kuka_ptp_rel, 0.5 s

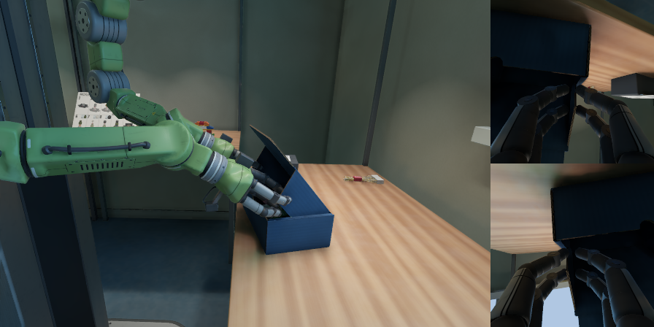R joints -31 -27 11 104 143 38 119, 471 -40 119, 83 20 -52, -18 98 9, 9, tips 19 -12 146, 18 12 146, -18 12 146, -18 -14 147. L joints -34 -50 35 94 -42 -58 7, 421 160 120, 83 21 -52, -29 95 -9, 8, tips 18 12 146, 18 -12 146, -18 -13 146, -18 12 147. Torso joints 814. Base. Camera 401 -553 367, -1 95 -30, 100 2 2

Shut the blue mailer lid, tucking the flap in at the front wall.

R: PTP_REL {A1 -2.84, A2 -6.81, A3 2.05, A4 6.35, A5 -3.29, A6 3.26, A7 2.14}
R: GRIP(20.5)
R: SET_thumb({thumb_x 0.0, thumb_y -1.0, thumb_z 0.4})
R: SET_index({index_x 0.0, index_y 1.9, index_z -0.3})
R: SET_middle({middle_x 0.0, middle_y 1.6, middle_z 0.3})
R: SET_ring({ring_x 0.0, ring_y -1.8, ring_z 0.0})
L: PTP_REL {A1 -10.05, A2 -3.91, A3 -1.54, A4 7.54, A5 5.27, A6 -21.38, A7 16.67}
L: GRIP(19.9)
L: SET_thumb({thumb_x 0.0, thumb_y 1.7, thumb_z 1.2})
L: SET_index({index_x 0.0, index_y -1.5, index_z 0.9})
L: SET_middle({middle_x 0.0, middle_y -1.4, middle_z 0.3})
L: SET_ring({ring_x 0.0, ring_y 2.6, ring_z 0.2})
SET_torso({t1 -1.5})
